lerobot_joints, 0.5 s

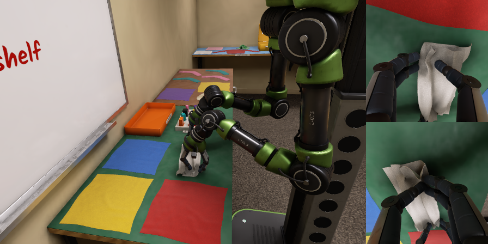R joints -32 -11 125 -20 -80 -150, 401 -67 50, -1 1 -100, -100 3 1, 0, tips 0 -9 144, 12 4 146, -12 2 146. L joints -27 -16 125 -20 -73 -151, 392 102 23, 1 0 -100, 100 4 1, 26, tips 0 22 145, 12 -21 147, -12 -21 146. Torso joints 599. Base. Camera 252 822 614, 22 -86 -46, -98 -21 -6
{"right_j1.pos": -31.6, "right_j2.pos": -10.6, "right_j3.pos": 125.3, "right_j4.pos": -20.4, "right_j5.pos": -80.5, "right_j6.pos": -149.7, "right_grip.pos": 0, "right_thumb_x.pos": 0.0, "right_thumb_y.pos": -9.5, "right_thumb_z.pos": 144.4, "right_index_x.pos": 11.5, "right_index_y.pos": 3.6, "right_index_z.pos": 146.1, "right_middle_x.pos": -11.5, "right_middle_y.pos": 1.9, "right_middle_z.pos": 145.7, "left_j1.pos": -27.2, "left_j2.pos": -16.2, "left_j3.pos": 125.2, "left_j4.pos": -19.6, "left_j5.pos": -73.4, "left_j6.pos": -150.9, "left_grip.pos": 21, "left_thumb_x.pos": 0.0, "left_thumb_y.pos": 22.2, "left_thumb_z.pos": 145.1, "left_index_x.pos": 11.5, "left_index_y.pos": -20.9, "left_index_z.pos": 146.8, "left_middle_x.pos": -11.5, "left_middle_y.pos": -20.9, "left_middle_z.pos": 146.3, "t1.pos": 599.2, "forward.pos": 0.0, "left.pos": 0.0, "turn_left.pos": 0.0}

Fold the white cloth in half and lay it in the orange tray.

{"right_j1.pos": -31.6, "right_j2.pos": -10.6, "right_j3.pos": 125.3, "right_j4.pos": -20.4, "right_j5.pos": -80.5, "right_j6.pos": -149.7, "right_grip.pos": 0, "right_thumb_x.pos": 0.0, "right_thumb_y.pos": -5.8, "right_thumb_z.pos": 143.2, "right_index_x.pos": 11.5, "right_index_y.pos": -1.2, "right_index_z.pos": 144.2, "right_middle_x.pos": -11.5, "right_middle_y.pos": -0.7, "right_middle_z.pos": 144.4, "left_j1.pos": -27.4, "left_j2.pos": -16.5, "left_j3.pos": 124.4, "left_j4.pos": -19.9, "left_j5.pos": -72.4, "left_j6.pos": -150.2, "left_grip.pos": 21, "left_thumb_x.pos": 0.0, "left_thumb_y.pos": 22.3, "left_thumb_z.pos": 145.0, "left_index_x.pos": 11.5, "left_index_y.pos": -20.2, "left_index_z.pos": 146.4, "left_middle_x.pos": -11.5, "left_middle_y.pos": -21.2, "left_middle_z.pos": 146.7, "t1.pos": 599.2, "forward.pos": 0.0, "left.pos": 0.1, "turn_left.pos": 0.0}
